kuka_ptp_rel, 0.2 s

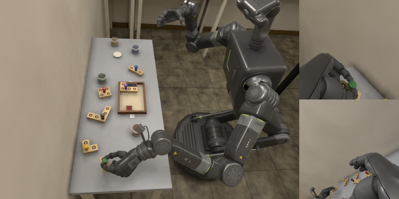R joints 38 36 18 134 -94 70 -98, 427 -173 299, 6 100 -6, 100 -6 3, 96, tips 15 -12 123, 21 106 124, 4 106 125, -13 107 122, -28 104 102. L joints 45 49 -13 94 18 -62 104, 676 459 88, 78 -28 -56, -34 -94 0, 5, tips 15 -32 124, 16 -60 125, 7 -45 63, -10 -42 56, -22 -42 51. Torso joints 155. Camera 586 764 851, -7 -63 -78, -100 -1 10

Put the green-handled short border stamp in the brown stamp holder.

L: PTP_REL {A1 0.05, A2 -0.15, A3 -0.12, A4 0.58, A5 -0.06, A6 -0.48, A7 0.09}
L: GRIP(0.0)
